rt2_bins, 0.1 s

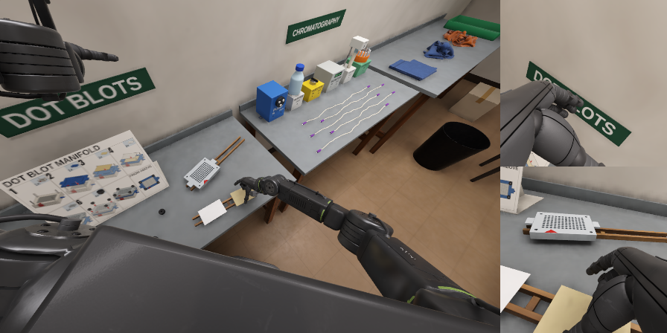R 423 130 54, -35 40 -85, 75 66 0, 61, tips 13 -11 103, 13 89 104, 5 36 62, -8 34 56, -18 33 50. L 425 432 579, 89 9 -45, 12 -99 4, 81, tips 13 10 103, 18 -89 104, 3 -89 105, -11 -90 102, -24 -88 86. Base. Camera 122 18 746, 54 12 -83, 22 -98 0

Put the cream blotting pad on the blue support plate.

0 128 128 122 128 128 128 62 128 128 128 128 128 128 128 128 128 128 128 128 128 128 128 128 128 128 128 128 128 0 128 128 128 128 128 128 128 128 128 128 128 128 128 128 128 128 128 128
